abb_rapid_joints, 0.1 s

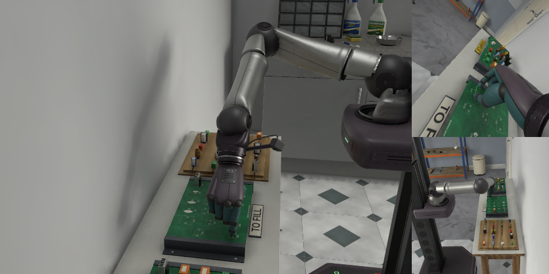R joints 18 79 70 103 -74 30 -15, 420 336 36, 0 3 -100, 0 100 3, 6, tips 15 32 124, 15 62 125, 6 45 62, -10 43 56, -22 42 51. Torso joints 642. Base. Camera 347 1111 586, 15 -91 -39, -99 -17 -1
MoveAbsJ [18.1,79.1,70.2,103.2,-73.6,30.2,-15.0], vmax, fine, tool0;
g_MoveTo 6.2;
Set_thumb [15.3,32.0,124.0];
Set_index [15.4,61.6,125.0];
Set_middle [6.1,44.9,62.5];
Set_ring [-10.1,43.4,55.6];
Set_little [-22.0,41.8,50.5];
Set_torso [642.1];
Set_base [0.0,0.0,0.0];

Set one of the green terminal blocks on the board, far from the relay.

MoveAbsJ [17.9,79.4,69.5,103.1,-74.0,29.8,-15.0], vmax, fine, tool0;
g_MoveTo 0.0;
Set_thumb [16.5,46.7,119.3];
Set_index [17.3,47.6,120.3];
Set_middle [6.0,45.0,62.5];
Set_ring [-10.3,43.7,55.4];
Set_little [-21.6,41.8,50.5];
